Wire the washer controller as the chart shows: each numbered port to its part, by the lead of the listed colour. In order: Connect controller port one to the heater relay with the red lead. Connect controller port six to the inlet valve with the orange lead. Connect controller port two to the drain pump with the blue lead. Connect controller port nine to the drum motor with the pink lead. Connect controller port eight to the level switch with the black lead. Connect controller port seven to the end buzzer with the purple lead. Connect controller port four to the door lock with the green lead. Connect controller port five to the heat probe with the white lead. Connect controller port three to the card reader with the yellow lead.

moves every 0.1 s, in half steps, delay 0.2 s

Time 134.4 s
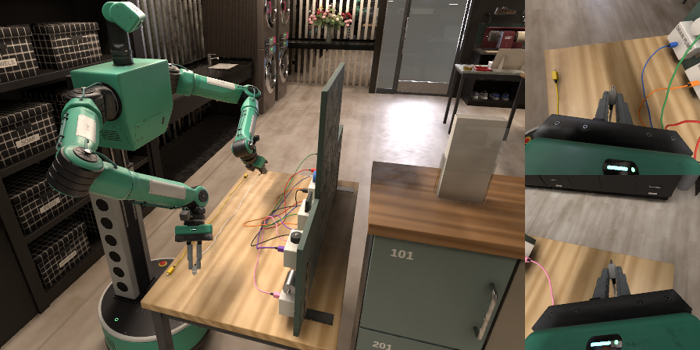C526 R451680456509577437401500486013e388587438 L503680618545576546571501429013e484605679

R560476519500464500500 L531474423500538500500e515480456
R552478526501466498500 L519480419500538500500e513484455
R545482531501466498500 L506484414498536499500e512486452
R540484535501464498500 L497486414498536499500
R536486538501464498500 L490486410500536500500
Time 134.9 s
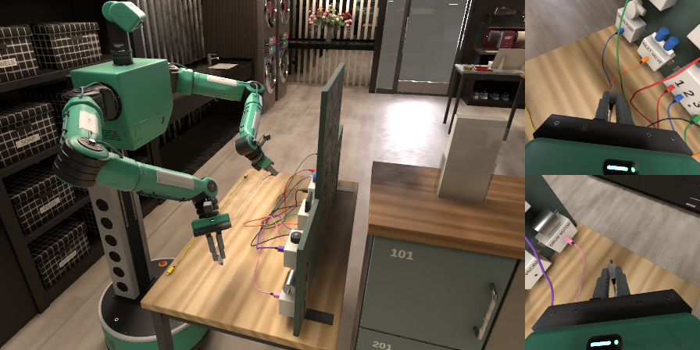C526 R467674459527577442410500457013e391583439 L512674599557576530546501411013e487600670

R534486542500464500500 L484488409500538500500e506494447
R533486543500464500500 L480490407500538500500e506492444
R532488545501464498500 L482490408500536500500e505490446
R536490542501466498500 L482492408500536500500e503490445
R542492539500466500500 L484494409497538501500
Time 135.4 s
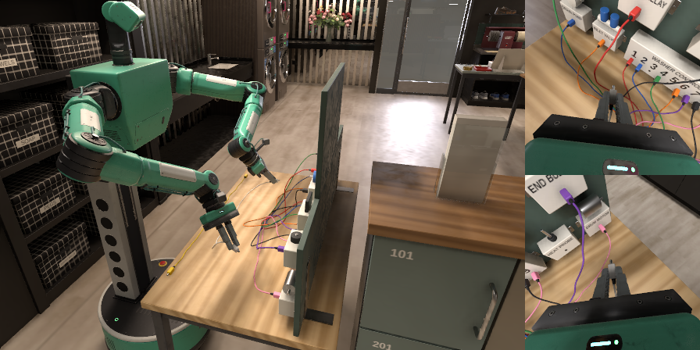C526 R478670470546577456431500428013e394581440 L509671572564576507510501400013e490598653

R556496535500464500500 L495506409497536501500
R569502528500464500500 L510520414500532500500e495510451
R583512516501470498500 L528538431500526500500e493514455
R588524505501476498500 L545550451500518500500e491522470
R578542499500482500500 L555556471498510499500e490530476
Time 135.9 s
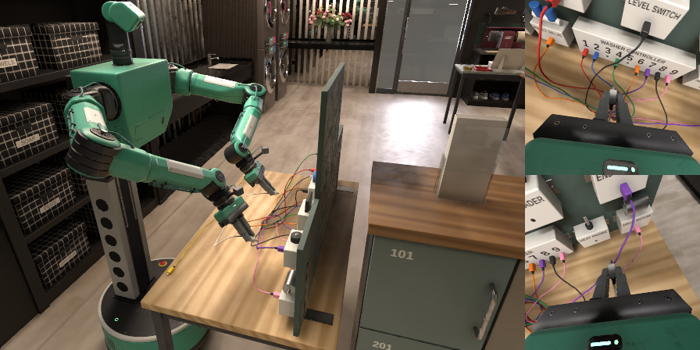C526 R491670478557577471455500411013e399579443 L508673550563576488481501402013e489598642

R561558497500488500500 L558558482498506499500e488532475
R540570497501494498500 L560560487500504500500e487534474
R525574496 L558556486500504500500e484534471
R516566495 L547548489e485532473
R511550497 L534534491498502499500e487524477
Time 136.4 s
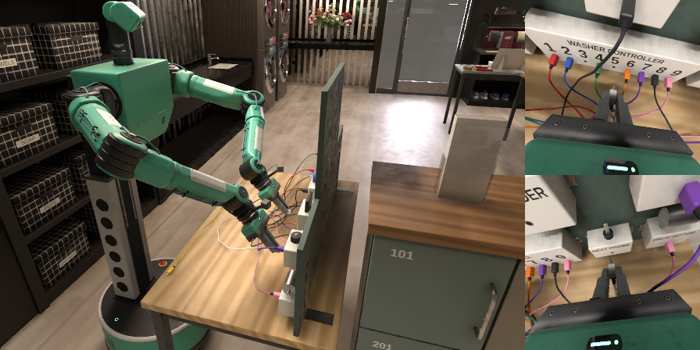C526 R511685478561577480469500405013e413589452 L524689540562577482471501404013e486606633

R504528500 L518520501
hold
L500498504
hold
hold
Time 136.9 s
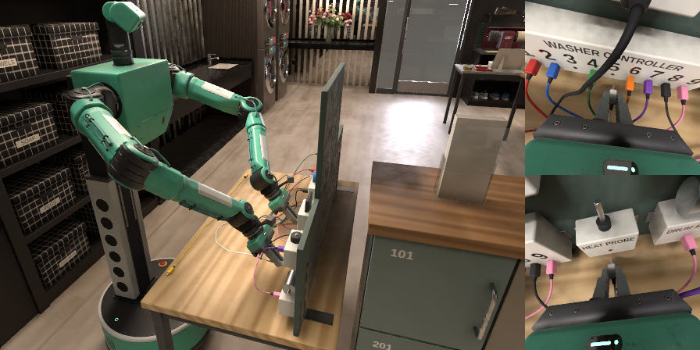C526 R513694477561577480468501405013e415594454 L530696538562576480469500405013e484609630

hold
R509494496498498499500 L514494503501502503500
R519488490 L528488504500504504500
R524490490500498500500 L529488502500502504500
R522494494 L522494498
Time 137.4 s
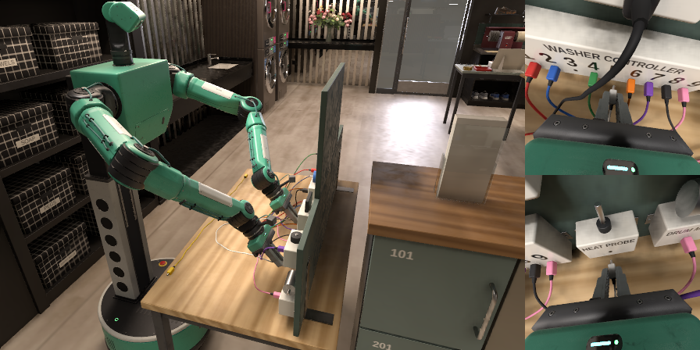C526 R515693475561576480469500405013e416593455 L533695538560577480468500405013e484609630

R519496494 L518496496
R517496493 L518500496
R524498493499500497500 L523500495
R527498492 L526500494
R524498493 L526500494
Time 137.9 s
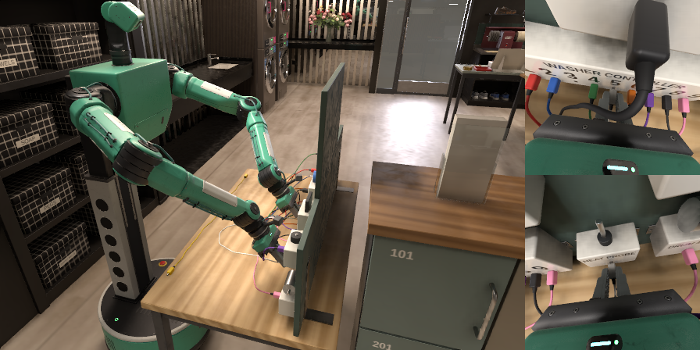C526 R519693474561577481470500405013e418593457 L537694537559578480468500405013e484609628

L518500496
R510498499e504498505 L510500499e500496496
R503498499 L502500501
R499498502 L499500502
R496498503 L498500504
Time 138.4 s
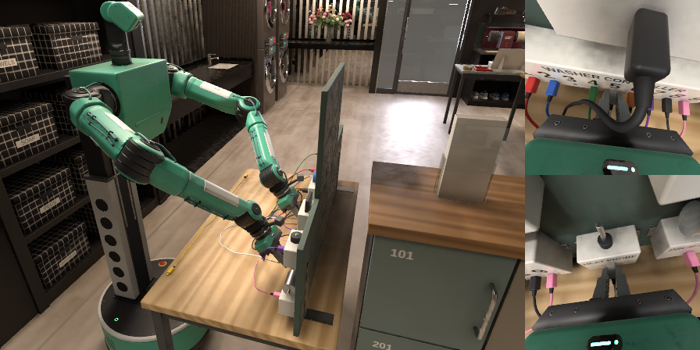C526 R520693474561577481470500405013e419592457 L537694537559578480468500405013e484608628

L498500504
hold
hold
R499498502500500500515 L498500504500500500515
hold
hold
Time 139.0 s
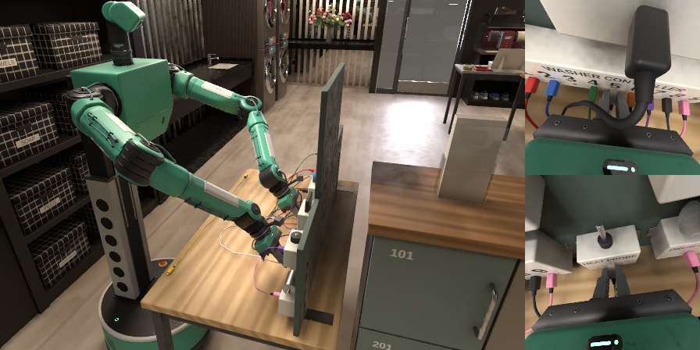C526 R520693474562576481470501405013e418592457 L537694537559578480468500405013e484608629

hold
R496496503
hold
R493484505 L490486506
R485460507 L472468510
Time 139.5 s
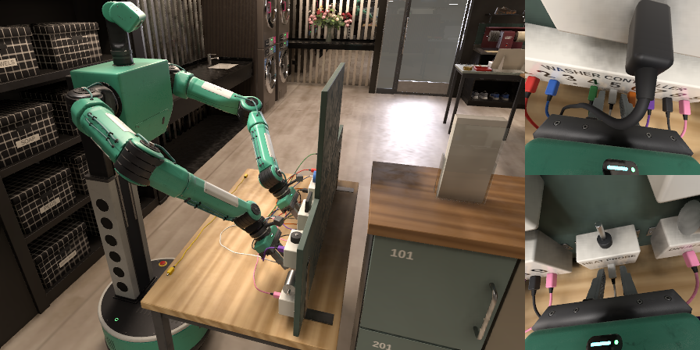C526 R520693474562576481470501405028e418592457 L537695537559578480468500405028e484608629

R475432509 L451450519
R464412512 L433438527500496500500e517462536
R447414517499504502500 L426434535500492500500e516460534
R427432522499508502500 L422438542500488500500e512470532
R410458524500514500500 L420448550500482500500e509480530
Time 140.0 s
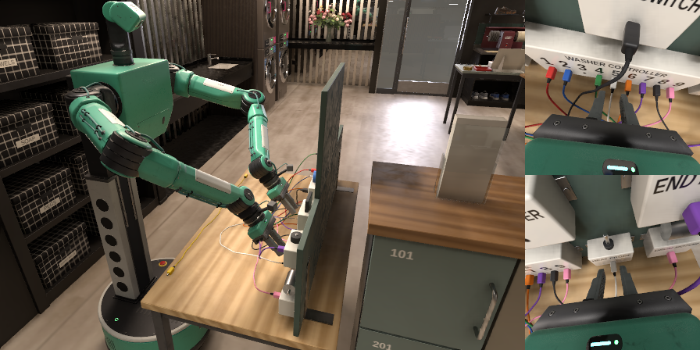C526 R512676476562576480469500405028e411581450 L524682542560578481470500405028e488600638

R398480524500518500500 L422452555500478500500e507482529
R394496522500522500500 L427460567500474500500e504490530
R395502520499530502500 L434472583502470501500e502498533
R403506515499536502500 L446488594502466501500e500504537
R415508513500536500500 L463502601500462500500
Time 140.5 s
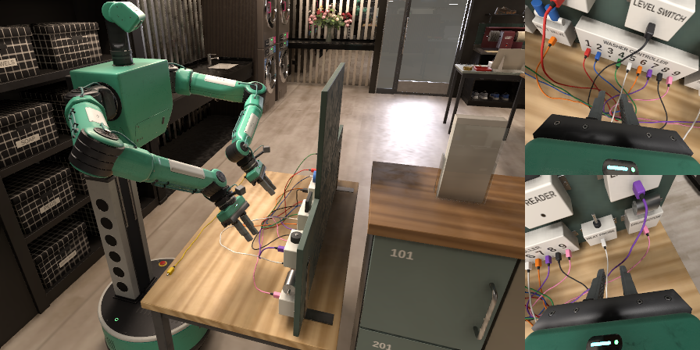C526 R488670481558576471455501411028e400579443 L506671556563577492487500401028e490596645

R427512508498536499500 L471512603500462500500
R434512505497538501500 L474516602502462501500e494522549
R437512502499538502500 L476518603503462499500e492522548
R442512502499538502500 L477518604501462498500e490520552
R443512503499538502500 L476518603500462500500e487520557
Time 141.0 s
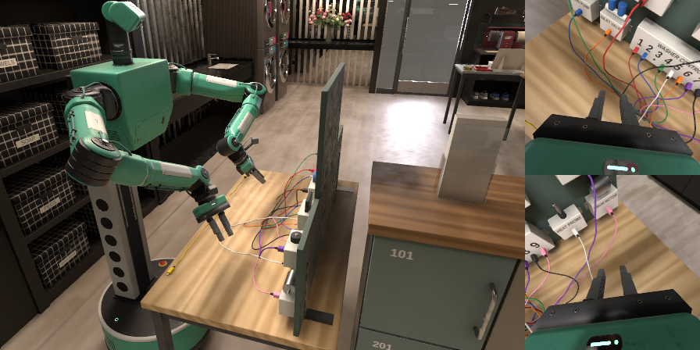C526 R466674483543576452425500433028e397586442 L497672584561578515524500403028e488601661

R443510505500538500500 L476516603500462500500e484520558
R443510503500538500500 L474518602501464498500e483520557
R444512502497538501500 L475516600501464498500e481518560
R443512503497536501500 L475516600502462501500e479514564
R443512503500536500500 L475516600502462501500e475512566
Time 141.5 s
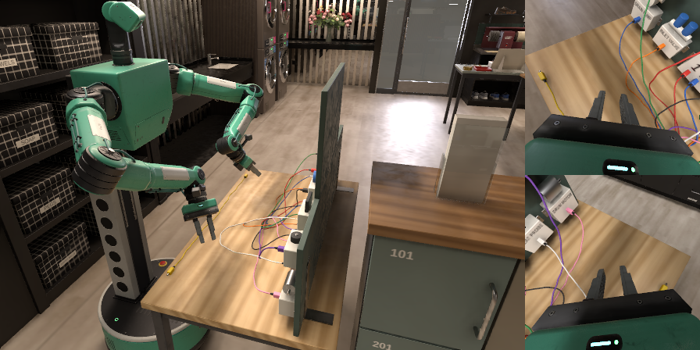C526 R453677483526577441408500460028e398591443 L491677609554577533552500415028e485605674

R443512505500538500500 L473516599500464500500e471510566
R443510505500538500500 L471516598500464500500e469506570
R443512505499536502500 L471516598500464500500e467502569
R443516505499536502500 L472518597501464498500e465502565
R443526505500538500500 L472528589501464498500e463510555
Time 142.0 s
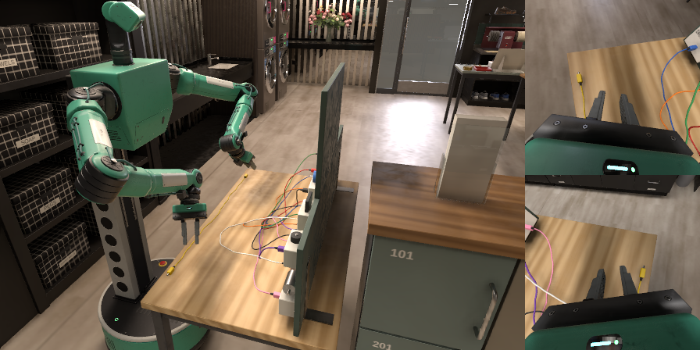C526 R436681484502576436400500497028e398599444 L483682638538577551580501440028e476607696

R443540505500538500500 L467544573500464500500e469516540
R448548503500532500500 L466552554500468500500
R457550504500526500500 L469550536500476500500
R473538504500516500500 L479536522500484500500
R487518502500508500500 L488516509
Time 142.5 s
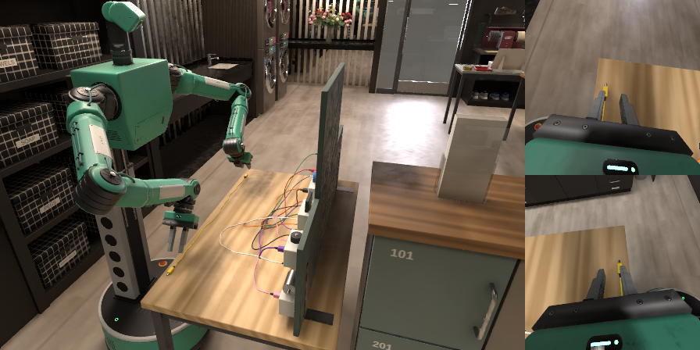C526 R424690485484576437403500525028e395607445 L476692654523577560593500464028e469610706

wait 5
R498500499 L498498499
hold
hold
R497498501
hold
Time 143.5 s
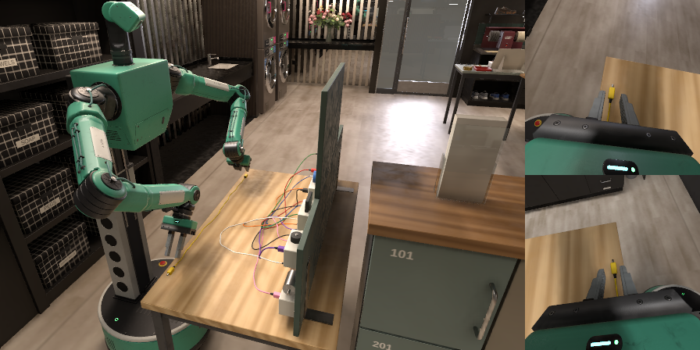C526 R421694485480576439405500530028e394610446 L474695656519577561595500469028e467613707

R496506495 L501506503
R494522490 L501522510501500498500
R493534487500502500500 L503534515
R493540485 L504540518
R493538487 L503536515e500506496
R494532490 L502530513
R497518494 L502518505
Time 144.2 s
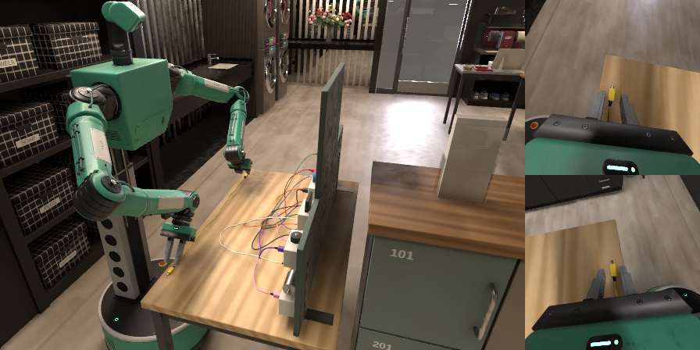C526 R420702482479576439405500532028e392613446 L475703659520577561595500469028e466615706

R498506499
hold
hold
hold
R498500499500500500472 L499498502501500498472
hold
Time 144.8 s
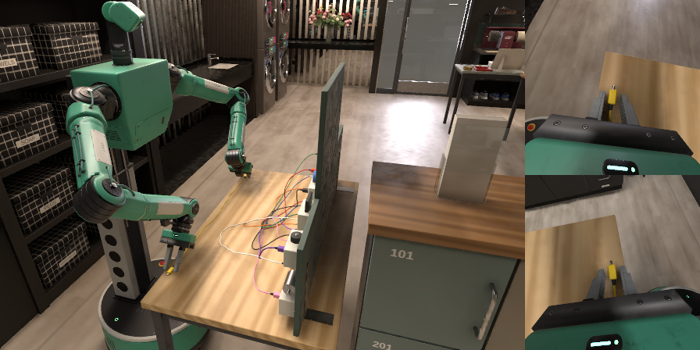C526 R420705481480576439405500531028e392614447 L476706660520577561595500469028e466616706

hold
R497498501
hold
hold
hold
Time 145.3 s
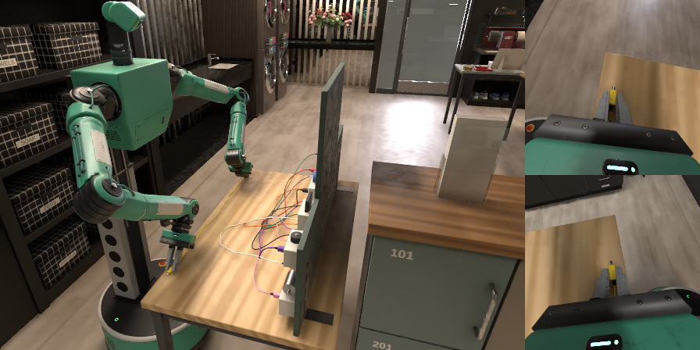C526 R420705481480576439405500531013e392614447 L476706660520576561595499469013e466616706

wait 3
R504476500500498500500e506484497 L503472495500504500500
R511450501500494500500e506468489 L507442488499508502500
R520428502501488498500 L515418476500516500500
R529418502500482500500 L520412463502522501500
R543424505500474500500 L527428446502530501500
R554442509500470500500 L532452433500536500500e533482461
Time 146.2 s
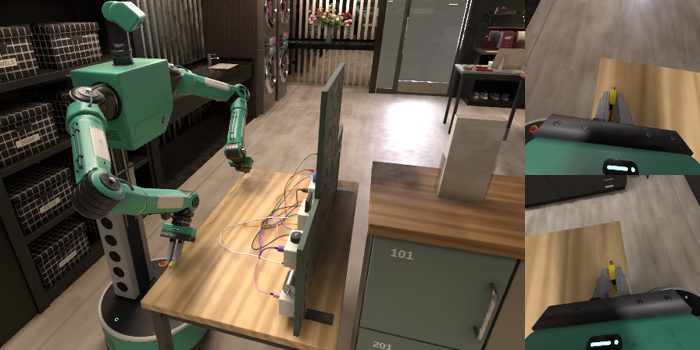C526 R423694481484577438403500525013e393606444 L479694657526577559592500460013e468610707

R559458514500468500500 L533470427500538500500e536486451
R560468515498466499500 L533478422500538500500e534488450
R559472516498466499500 L531482426500536500500
R558472518500466500500 L531480426500538500500
R558472518501466498500 L530480425500538500500
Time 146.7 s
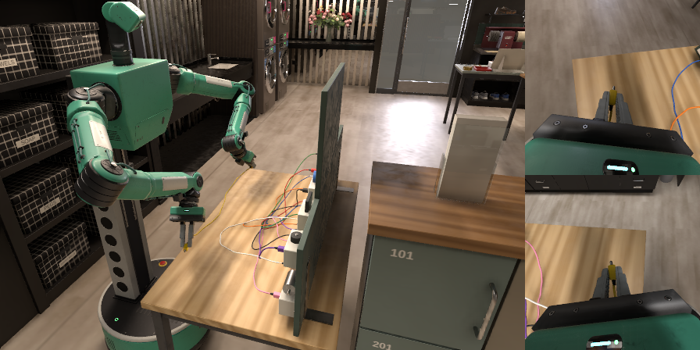C526 R438681484502576436400500496013e400599445 L488683638543577548574500433013e477606696

R559474516501466498500 L531480423500538500500e525484454
R559474516500466500500 L531480423500538500500e523480458
R560472519500466500500 L531480423498538499500e521478461
R559472521501468498500 L531480423498538499500e518480462
R557472520501468498500 L528480424500538500500e516480466
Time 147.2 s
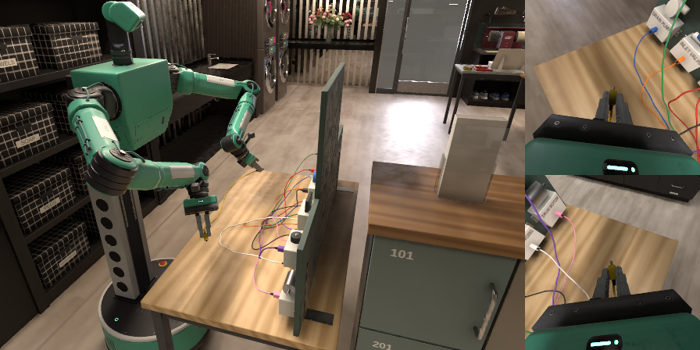C526 R455674489522577440406500465013e406592447 L496678618557577530546501411013e483602685

R558472518501466498500 L528478424500538500500e515478467
R557472520500466500500 L528480424500538500500e515478469
R557472520500466500500 L529480422499538502500e512480470
R559472521501466498500 L529480422499538502500e511478472
R557474520501466498500 L531484421498538499500e511478467
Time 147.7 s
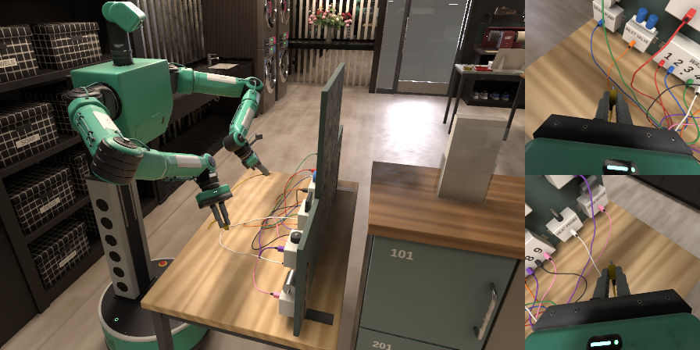C526 R471667494539577449421500439013e409585449 L504674597564577509513501401013e487596676

R556472522500468500500 L538492423498538499500
R556472522500468500500 L552504421500536500500
R559472521501466498500 L565522426499530502500e507502454
R566476518501466498500 L575540438499520502500e504514455
R573478512501468498500 L578550449498514499500e502526451
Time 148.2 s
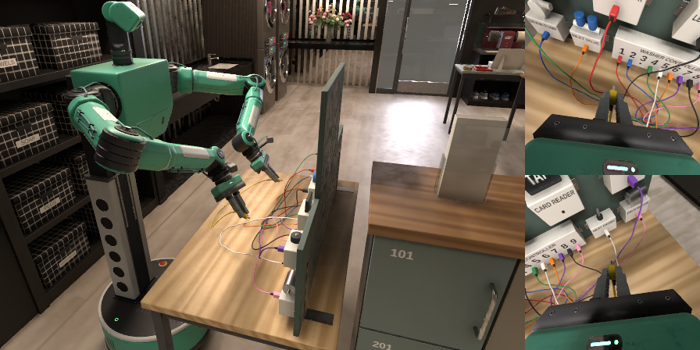C526 R487660500553577463443500418013e411579450 L516673576563577487479501402013e489593666

R578488504500472500500 L571558457498508499500e498534449
R580498496500480500500 L560558462500504500500e496536445
R578506486501486498500 L534554462500502500500e493538446
R570510481501492498500 L513548464e491538450
R556510481501494498500 L500542466e490536451
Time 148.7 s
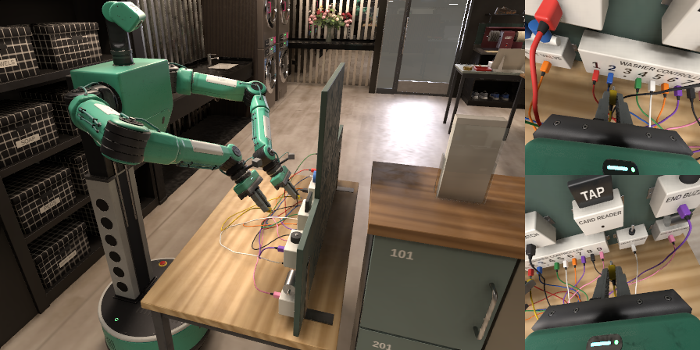C526 R508658501560577477465500406013e416576453 L535687562561577481470500405013e489600653

R543508487500496500500 L497534469e490530456
R522504494 L495520484
L497506496
hold
hold
